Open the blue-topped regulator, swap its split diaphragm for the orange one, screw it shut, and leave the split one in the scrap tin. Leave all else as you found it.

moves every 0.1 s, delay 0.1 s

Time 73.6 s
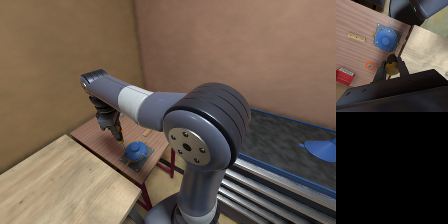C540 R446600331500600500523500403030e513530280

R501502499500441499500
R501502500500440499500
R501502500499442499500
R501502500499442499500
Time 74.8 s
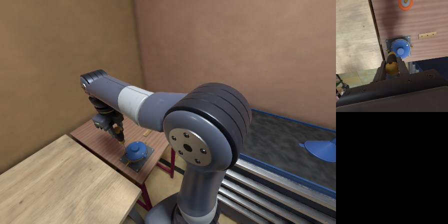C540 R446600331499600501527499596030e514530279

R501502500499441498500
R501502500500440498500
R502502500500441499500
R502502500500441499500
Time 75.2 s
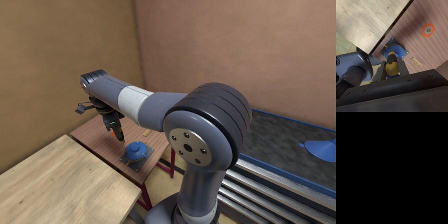C540 R446600331500600501443499582030e514530279

R502502500500441498500
R501502500500441498500
R501502500500446499500
R501502500500466499500
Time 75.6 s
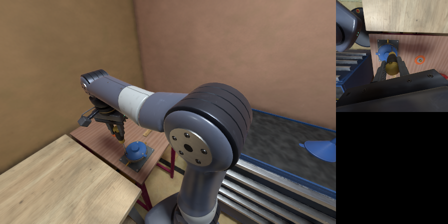C540 R446600331499600500400499508030e514530279

R501502500500487499500
hold
hold
R502498500
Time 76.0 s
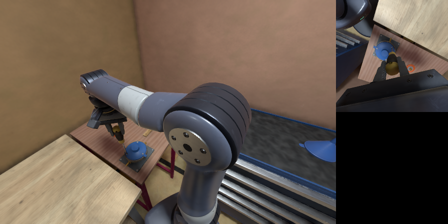C540 R446600331500600500403500478030e514530279

R502494500500504500500
R502494500499524500500
R501497500499546501500
R500499500500557501500
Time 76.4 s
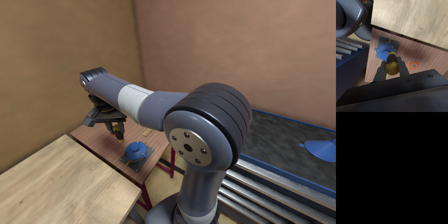C540 R446598331500600500400500502030e514530279

R501499500500559500500
R501499500500558500500
R501500500500559501500
R501500500500558501500
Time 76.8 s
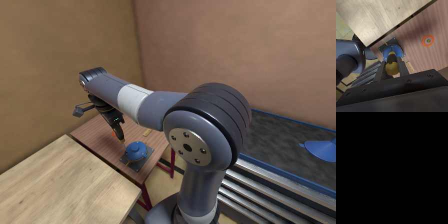C540 R446598331500600500438500578030e514530279

R501499500500558501500
R500499500500560501500
R500500500500558501500
R501500500499558501500
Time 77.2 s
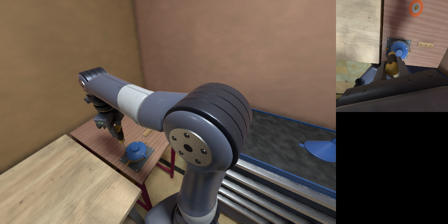C540 R446598331500600500521499598030e514530279

R501499500499559501500
R501499500500560501500
R501500500500557501500
R501500500500557501500
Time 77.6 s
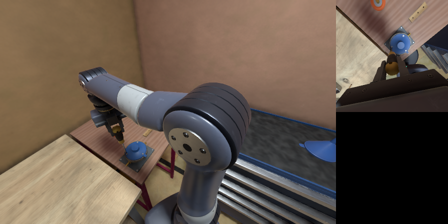C540 R446598331500600500589500546030e514530279

R501499500500558501500
R501499500500560501500
R501499500500559501500
R501500500500558501500
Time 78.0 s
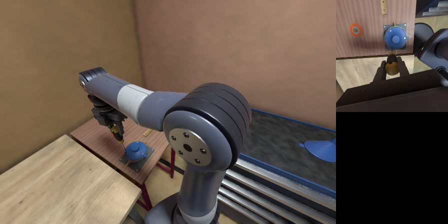C540 R446598331500600500592500460030e514530279

R501500500499558501500
R501500500499560501500
R501500501500554501500
R501504500500533500500
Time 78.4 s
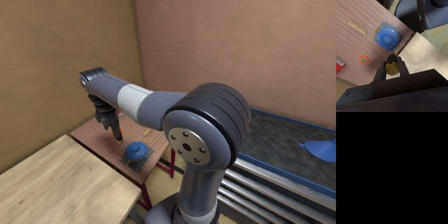C540 R446598331500600500529500404030e514530279

R501507500500509500500
R501505500500477500500
R501502499500453500500
R501502499500444499500
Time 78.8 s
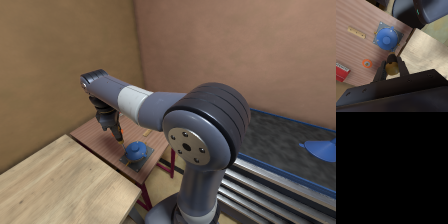C540 R446600331500600500533500406030e513530280

R500502500500440499500
R501502500500440499500
R501502500499441499500
R501502500500439499500
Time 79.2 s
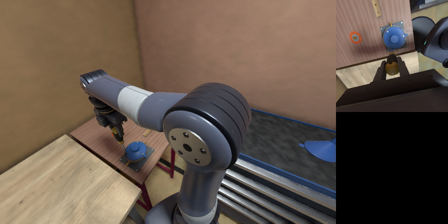C540 R446600331500600501594500465030e514530279

R501502499500441499500
R501502499500441499500
R501502500499441499500
R501502500499440498500
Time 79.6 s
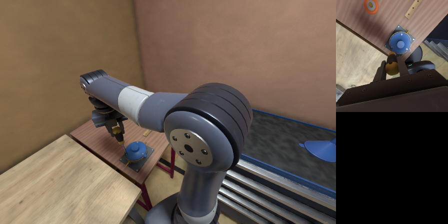C540 R446600331500600501587500549030e514530279

R501502499500439498500
R501502499500441499500
R502502500499441499500
R502502500499441498500
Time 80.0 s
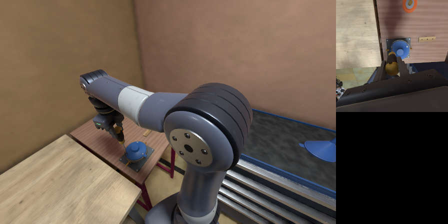C540 R446600331499600501516499599030e514530279

R501502499500441498500
R502502499500441498500
R502502500500439499500
R502502500500439499500
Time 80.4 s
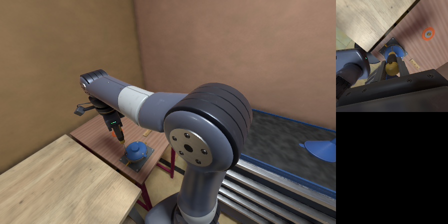C540 R446600331499600501435499576030e514530279

R501502500500439498500
R501502500500441498500
R501502500500444499500
R502502500500465499500
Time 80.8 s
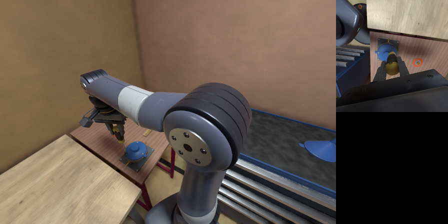C540 R446600331500600500400500498030e514530279

R501502500500488499500
hold
hold
R502498500500499500500
